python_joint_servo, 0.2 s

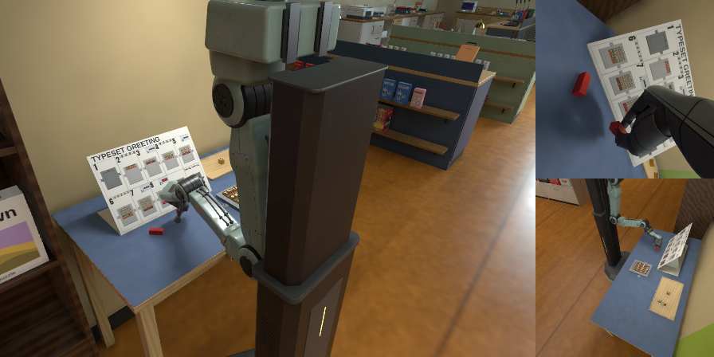R joints 6 -15 118 -12 -51 -27, 515 -95 64, 23 -49 -84, 96 25 11, 2, tips 20 41 148, 21 70 150, 8 54 76, -14 52 67. Torso joints 721. Base. Camera -408 494 835, 55 -65 -51, -75 -66 4
arm.servo_j([0.110, -0.268, 2.065, -0.202, -0.893, -0.479])
arm.gripper.move(0.002)
arm.move_thumb(0.020, 0.041, 0.148)
arm.move_index(0.021, 0.070, 0.150)
arm.move_middle(0.008, 0.054, 0.076)
arm.move_ring(-0.014, 0.052, 0.067)
torso.move(0.721)
base.move(0.000, 0.000, 0.000)

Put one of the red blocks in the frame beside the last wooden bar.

arm.servo_j([0.280, -0.270, 2.066, -0.141, -0.880, -0.576])
arm.gripper.move(0.000)
arm.move_thumb(0.021, 0.054, 0.144)
arm.move_index(0.024, 0.057, 0.146)
arm.move_middle(0.008, 0.053, 0.076)
